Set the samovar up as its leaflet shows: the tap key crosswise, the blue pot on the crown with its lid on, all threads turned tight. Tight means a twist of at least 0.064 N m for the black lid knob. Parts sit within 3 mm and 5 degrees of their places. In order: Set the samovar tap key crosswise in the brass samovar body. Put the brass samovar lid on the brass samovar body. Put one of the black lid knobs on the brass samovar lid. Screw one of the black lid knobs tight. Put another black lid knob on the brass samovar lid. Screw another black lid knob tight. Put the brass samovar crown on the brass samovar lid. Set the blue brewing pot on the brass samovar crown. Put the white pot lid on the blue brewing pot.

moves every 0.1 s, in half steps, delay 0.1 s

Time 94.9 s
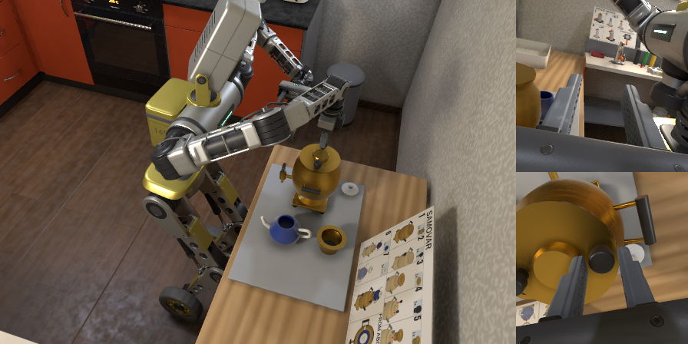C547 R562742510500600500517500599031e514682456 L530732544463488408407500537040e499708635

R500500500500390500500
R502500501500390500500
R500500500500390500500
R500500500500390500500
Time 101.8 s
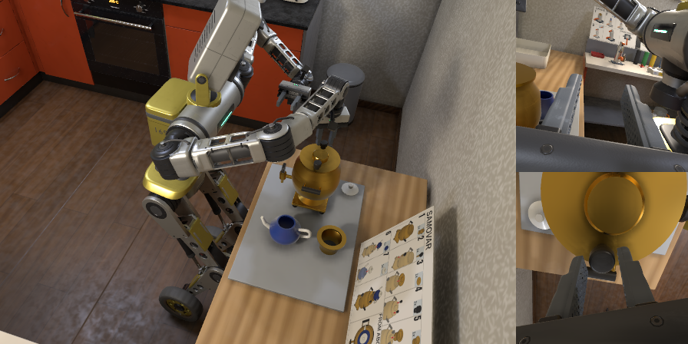C547 R562742510500600500406500466031e517691453 L530732544463488408407500537040e499708635

R500500500500418500500
R500500500500448500500
R500500500500474500500
R500500500500492500487
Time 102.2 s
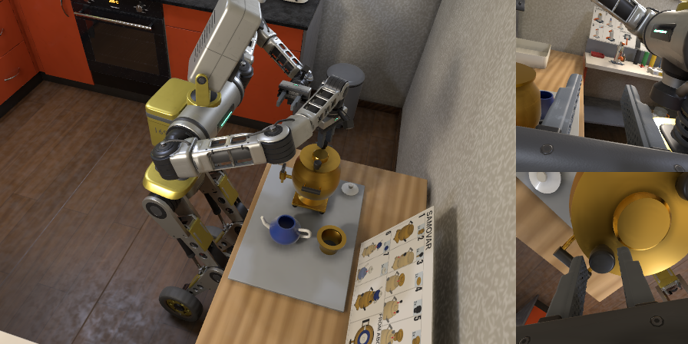C547 R562742510500600500429500429031e518692453 L530732544463488408407500537040e499708635

hold
hold
hold
R500500500500506500500
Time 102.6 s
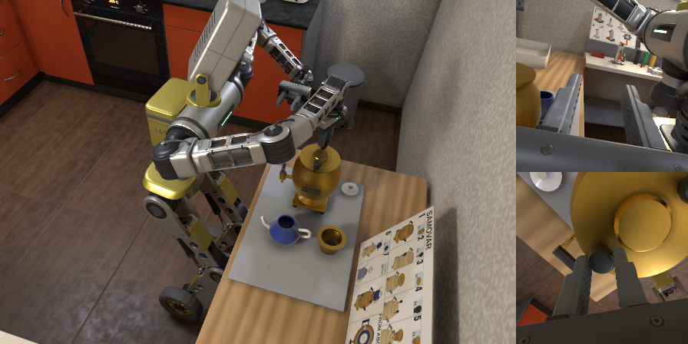C547 R562742510500600500430500429023e518692453 L530732544463488408407500537040e499708635

R500500500500534500494
R500500500500568500500
R500500500500592500500
R500500500500604500500
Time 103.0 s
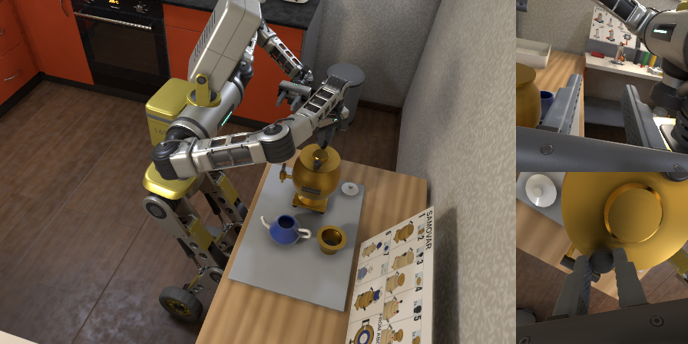C547 R562742510500600500406500466023e517691453 L530732544463488408407500537040e499708635

R500500500500610500500
R500500500500610500500
R500500500500610500500
R500500500500610500500e491478506
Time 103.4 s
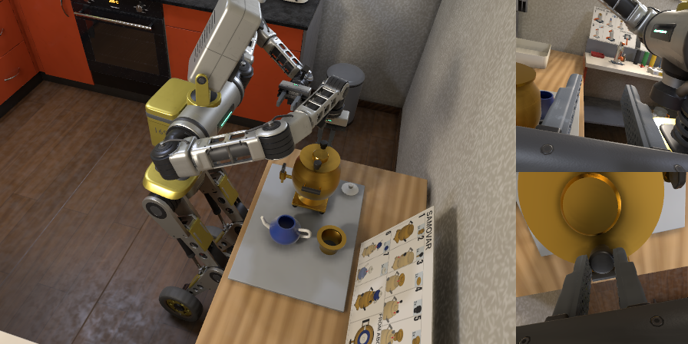C547 R562742510500600500412500547023e516688454 L530732544463488408407500537040e499708635

R500500500500610500500
R500500500500612500500
R500500500500612500500
R500500500500610500500
